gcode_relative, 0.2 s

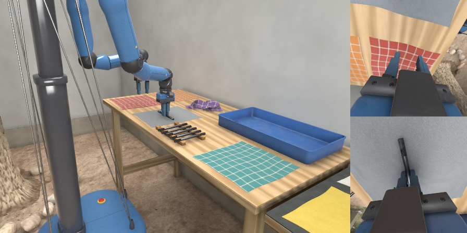R 453 2 15, 0 0 -100, 100 0 0, 11. L 420 221 101, -1 0 -100, -100 0 1, 45. Base. Camera -265 -1200 478, 52 79 -32, 84 -54 1

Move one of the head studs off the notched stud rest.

T1 G91 G1 X0.0 Y0.0 Z0.0 A0.0 B0.0 C0.0 S26.3
